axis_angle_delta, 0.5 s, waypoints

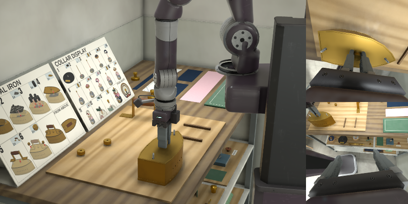R 352 -81 263, -1 68 -73, 100 1 -1, 94. L 29 405 103, 0 0 -100, 97 -25 0, 21. Base. Camera -1384 240 818, 92 13 -37, 14 -99 1

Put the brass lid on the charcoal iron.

right position: 0.0 0.0 0.0; rotation: 0.94 -0.34 -0.01 0.1
left position: -0.1 0.0 -0.1; rotation: 0.92 0.29 0.25 0.1; gripper: 5.4
